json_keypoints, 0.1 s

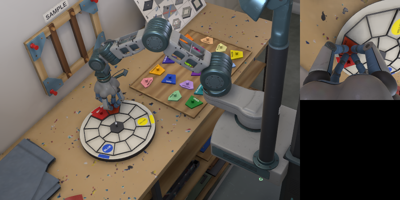R 652 183 55, 0 0 -100, -38 92 0, 16, tips 0 -18 156, 17 0 156, 0 17 156, -18 0 156. Base. Camera -376 1017 1388, 48 -50 -72, -80 -58 -13
{"arm": {"points": [652.2, 183.3, 174.9, 659.1, 166.2, 54.9, 645.2, 199.9, 54.8], "thumb": [0.0, -17.9, 155.7], "index": [17.3, 0.0, 155.8], "middle": [0.0, 17.5, 155.5], "ring": [-17.7, 0.0, 155.6]}, "base": [0.0, 0.0, 0.000]}

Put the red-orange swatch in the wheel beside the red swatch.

{"arm": {"points": [651.8, 177.6, 196.8, 663.2, 149.7, 76.9, 640.4, 205.0, 76.8], "thumb": [0.0, -29.9, 156.8], "index": [29.3, 0.0, 156.8], "middle": [0.0, 29.4, 156.7], "ring": [-29.7, 0.0, 156.7]}, "base": [0.1, 0.0, 0.000]}
